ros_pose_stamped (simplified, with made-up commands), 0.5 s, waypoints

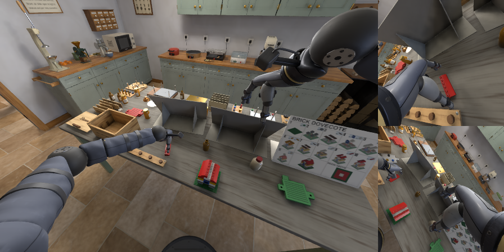R 460 -204 481, -1 0 -100, 99 14 -1, 89, tips 15 -5 124, 24 99 125, 6 99 125, -10 40 66, -22 39 60. L 636 120 94, -1 0 -100, -100 6 1, 96, tips 15 12 123, 24 -106 124, 7 -107 125, -10 -40 66, -22 -39 59. Base. Head 0 43. Camera 133 0 713, 73 0 -68, 0 -100 0
right_pose: {position: {x: 0.4604, y: -0.2037, z: 0.4811}, orientation: {x: -0.658, y: -0.753, z: 0.004, w: 0.003}}
right_gripper: {position: 0.0888}
right_thumb: {thumb_x: 0.0148, thumb_y: -0.0051, thumb_z: 0.1244}
right_index: {index_x: 0.0236, index_y: 0.0986, index_z: 0.1253}
right_middle: {middle_x: 0.0062, middle_y: 0.0989, middle_z: 0.1255}
right_ring: {ring_x: -0.0099, ring_y: 0.0402, ring_z: 0.0661}
right_little: {little_x: -0.0216, little_y: 0.0393, little_z: 0.0597}
left_pose: {position: {x: 0.6358, y: 0.1205, z: 0.0943}, orientation: {x: 0.686, y: -0.728, z: -0.004, w: 0.007}}
left_gripper: {position: 0.0960}
left_thumb: {thumb_x: 0.0151, thumb_y: 0.0124, thumb_z: 0.1230}
left_index: {index_x: 0.0235, index_y: -0.1062, index_z: 0.1241}
left_middle: {middle_x: 0.0068, middle_y: -0.1066, middle_z: 0.1247}
left_ring: {ring_x: -0.0096, ring_y: -0.0400, ring_z: 0.0658}
left_little: {little_x: -0.0216, little_y: -0.0389, little_z: 0.0594}
base: {forward: 0.0000, left: 0.0000, turn_left: 0.000}
head: {pan: 0.000, tilt: 0.751}

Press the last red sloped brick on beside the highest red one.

right_pose: {position: {x: 0.4603, y: -0.2041, z: 0.4810}, orientation: {x: -0.658, y: -0.753, z: 0.004, w: 0.003}}
right_gripper: {position: 0.0889}
right_thumb: {thumb_x: 0.0150, thumb_y: -0.0053, thumb_z: 0.1244}
right_index: {index_x: 0.0236, index_y: 0.0988, index_z: 0.1258}
right_middle: {middle_x: 0.0061, middle_y: 0.0988, middle_z: 0.1255}
right_ring: {ring_x: -0.0099, ring_y: 0.0402, ring_z: 0.0662}
right_little: {little_x: -0.0214, little_y: 0.0393, little_z: 0.0598}
left_pose: {position: {x: 0.6561, y: 0.1458, z: 0.0549}, orientation: {x: 0.703, y: -0.712, z: -0.006, w: 0.002}}
left_thumb: {thumb_x: 0.0150, thumb_y: 0.0132, thumb_z: 0.1225}
left_index: {index_x: 0.0240, index_y: -0.1067, index_z: 0.1234}
left_middle: {middle_x: 0.0068, middle_y: -0.1073, middle_z: 0.1247}
left_little: {little_x: -0.0215, little_y: -0.0386, little_z: 0.0593}
head: {pan: 0.002, tilt: 0.751}
